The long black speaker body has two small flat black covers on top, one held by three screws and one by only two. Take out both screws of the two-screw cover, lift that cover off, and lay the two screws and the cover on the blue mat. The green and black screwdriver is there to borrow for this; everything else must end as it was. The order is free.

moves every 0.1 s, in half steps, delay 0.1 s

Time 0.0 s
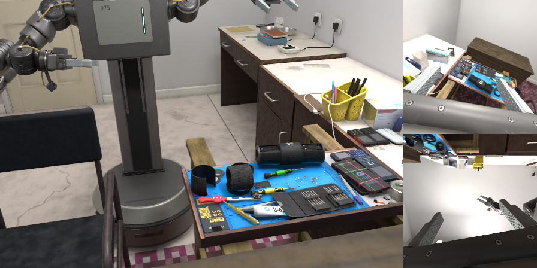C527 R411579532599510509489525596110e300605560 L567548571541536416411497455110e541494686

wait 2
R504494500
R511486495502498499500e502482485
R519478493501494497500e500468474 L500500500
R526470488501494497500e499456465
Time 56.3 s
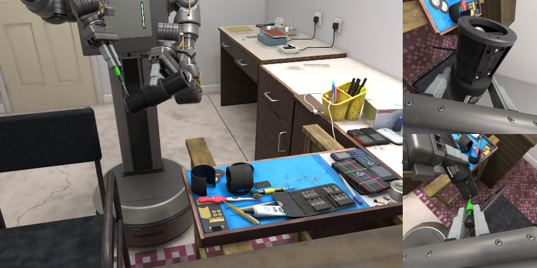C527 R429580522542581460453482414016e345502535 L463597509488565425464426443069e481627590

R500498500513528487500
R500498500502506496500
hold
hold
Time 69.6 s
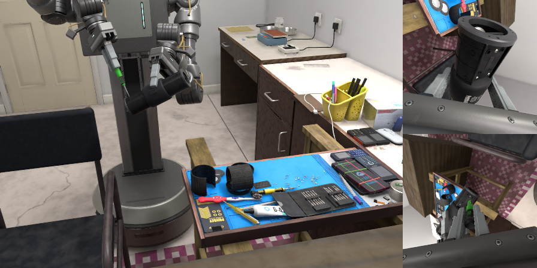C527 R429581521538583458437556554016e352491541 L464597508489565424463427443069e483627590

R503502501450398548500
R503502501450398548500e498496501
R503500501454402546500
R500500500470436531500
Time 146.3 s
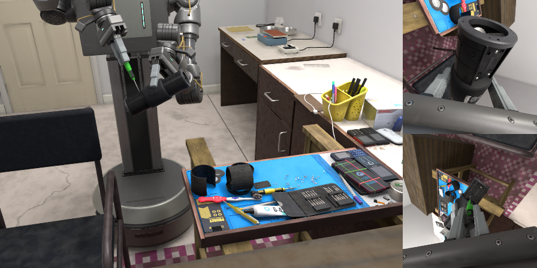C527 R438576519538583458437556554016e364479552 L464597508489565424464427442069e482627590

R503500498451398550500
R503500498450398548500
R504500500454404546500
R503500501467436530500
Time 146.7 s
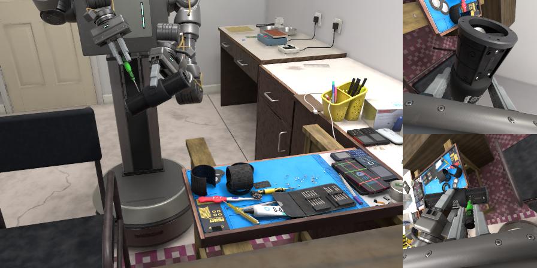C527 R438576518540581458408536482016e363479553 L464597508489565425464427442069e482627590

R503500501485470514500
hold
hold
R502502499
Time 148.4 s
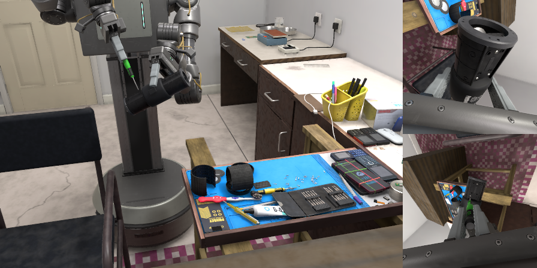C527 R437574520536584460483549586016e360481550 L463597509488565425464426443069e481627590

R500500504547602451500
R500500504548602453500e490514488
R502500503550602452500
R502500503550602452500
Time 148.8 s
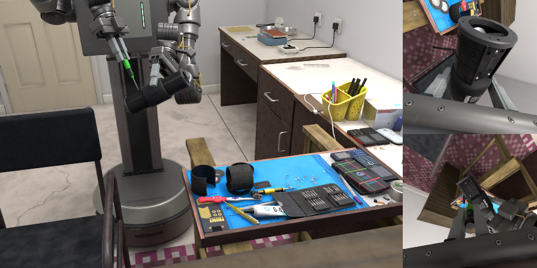C527 R437575520537585462555513582016e358484547 L463597509488565425464426443069e481627590

R504498502547602451500e489516486
R503498501547602451500
R504498502550602452500e490514488
R503498501550602452500
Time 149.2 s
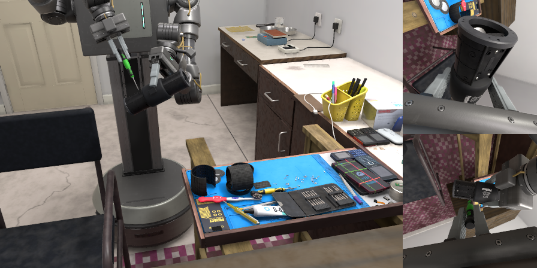C527 R438575521539584464591468525016e355488544 L463597509488565425464426443069e481627590

R502496499548602453500
R502498499547604451500e491516489
R502498499547602451500
R502498499550602452500e495512492
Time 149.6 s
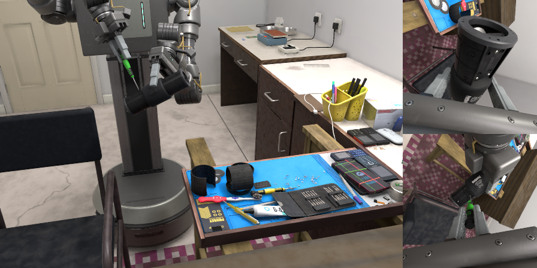C527 R438574520542583463567445451016e353491541 L463597509488565425464426443069e481627590

R502498499550602452500
R501500497549602450500
R499500498547602451500e499512491
R498500497549604450500
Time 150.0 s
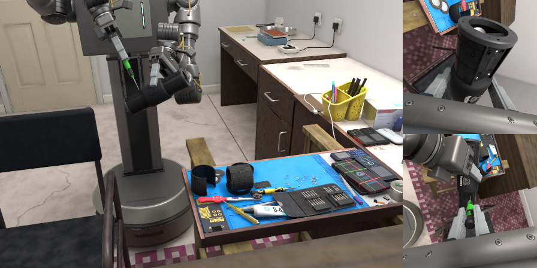C527 R439574520543582462499458409016e352494539 L463597509488564425464426443069e481627590

R499498498550604452500e505504497
R499500498539582461500
R500498500522544479500
R498500501507514493500
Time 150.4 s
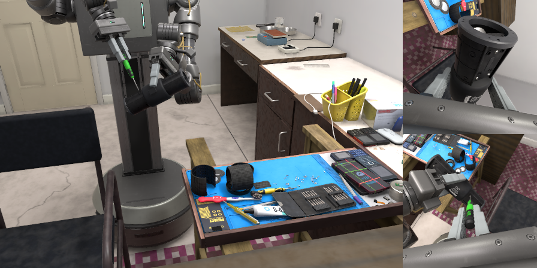C527 R438574519542581459434497425016e353495538 L463597509488565425464426443069e481627590

hold
hold
R502502499
R503504498
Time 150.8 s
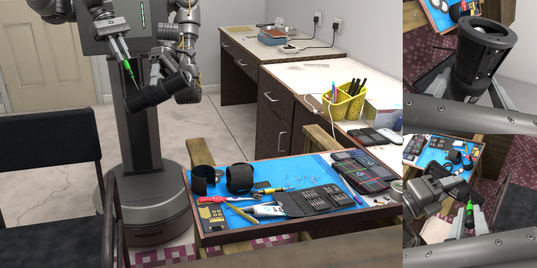C527 R438574519542581459429501429016e353496538 L463597509488565425464426443069e481627590

R501504497
R497502499
R498500501
R502498503
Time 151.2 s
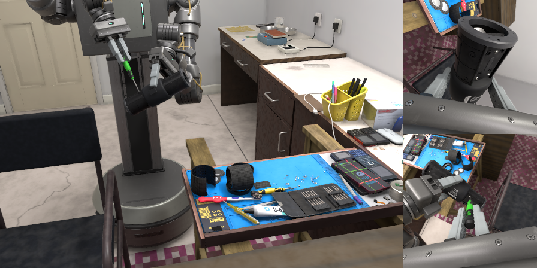C527 R438575519542581459429501429016e353496538 L463597508488565425464427443069e482627590

R502500503
R499502503
R498502501
R500500500
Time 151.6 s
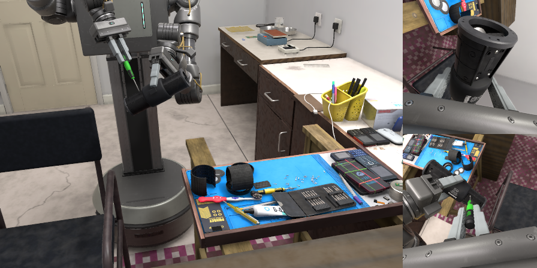C527 R438575519542581459429501429016e353496538 L464597509488565425464426443069e481627590

hold
R499500503
R500502500
R502502499
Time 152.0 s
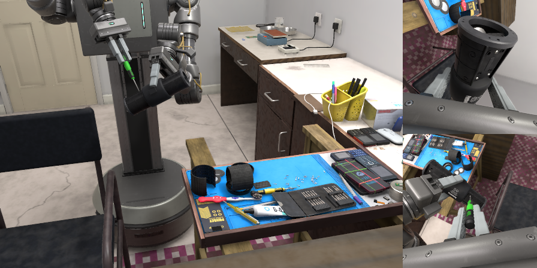C527 R438575519542581459429501429016e353496538 L463597509488565425464426443069e481627590

hold
hold
hold
R501502502482462516500
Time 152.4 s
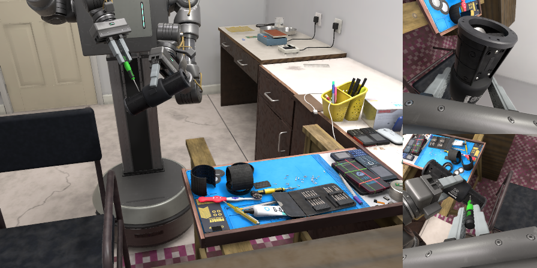C527 R439575519542581459429501429016e353497537 L464597508489565425464427443069e482627590

R501502502463424535500e499492506
R503504501452400547500
R504502502451398550500
R502502503450398548500e504490507
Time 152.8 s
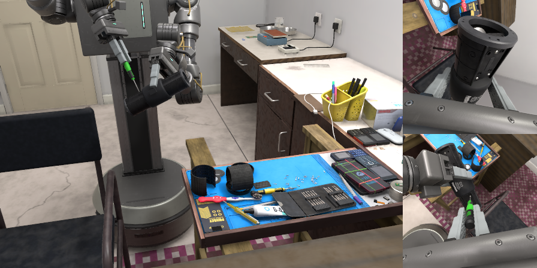C527 R439576519543581461474470408016e353495538 L464597508489565425464427442069e482627590

R502504503452398547500
R499504503452398547500
R499504503451398550500e509484511
R499504503451396550500
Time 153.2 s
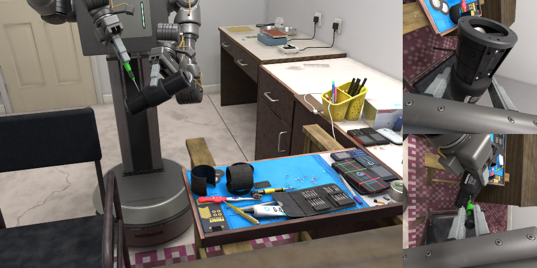C527 R439576520542583463547445431016e353493539 L464597508489565425463427442069e482627590

R499504503451396550500e514480515
R499504503450396548500
R498504501451396550500
R497504499451396550500e516482514
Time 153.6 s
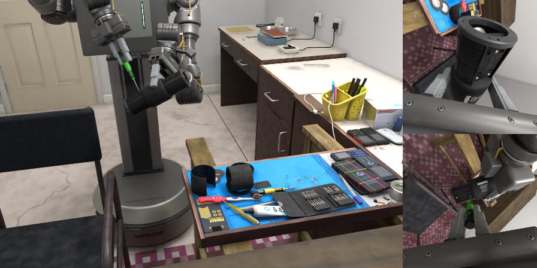C527 R438576520540584464590457500016e355490542 L464597508489565425463427443069e482627590

R497504499453398549500
R497504499453398549500
R497502499451396550500e518482517
R497502499451398550500
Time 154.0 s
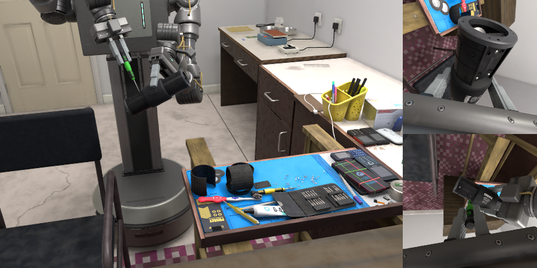C527 R438576520538585463573497568016e358486545 L464597508489565425463427443069e482627590

R499502498451396550500
R499502498451396550500e515486516
R498502497451396550500
R500502496451398550500
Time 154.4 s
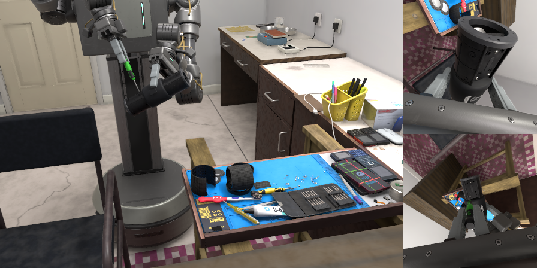C527 R438576519537584460507540591016e360483548 L464597508489565425464427443069e482627590

R501500497451400550500e513486513
R501500497451398550500
R502500499451398550500e510486512
R502502499452398547500
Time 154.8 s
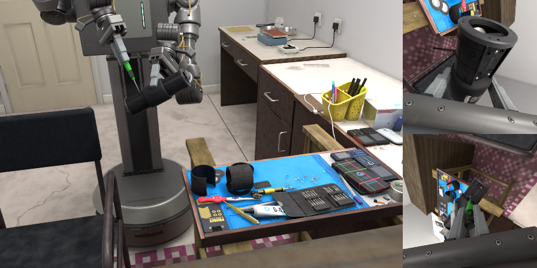C527 R438576519538583458437556554016e362480551 L464597508489565424464427443069e482627590

R502502499451398550500e510490512
R503500498451398550500
R504500500454406546500
R503500501470436531500
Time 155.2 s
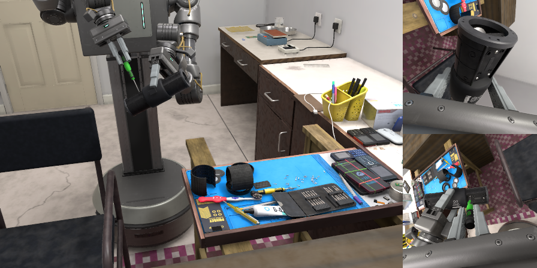C527 R438575519540581458408536482016e363478553 L464597508489565424464427443069e482627590

R500502500485470514500
Re507498503
hold
hold
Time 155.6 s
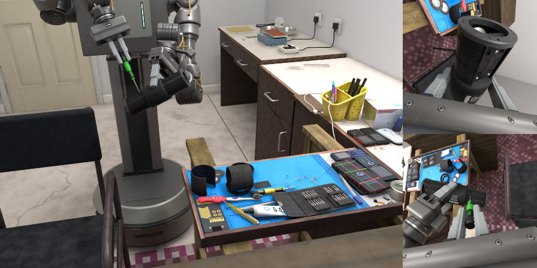C527 R438575519541581458412524460016e363478554 L464597508489565425464427443069e482627590

hold
R498496501
R496490505503508498500
R494490506519540481500
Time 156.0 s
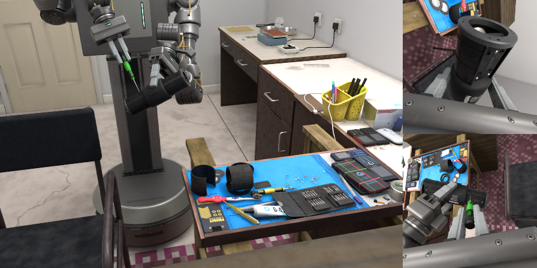C527 R438575519541581458412524460016e363477554 L463597508488564424464426443069e482627590

R493494504535576466500
R494500502546596454500e497506495
R498502501547602451500
R498500501549602450500
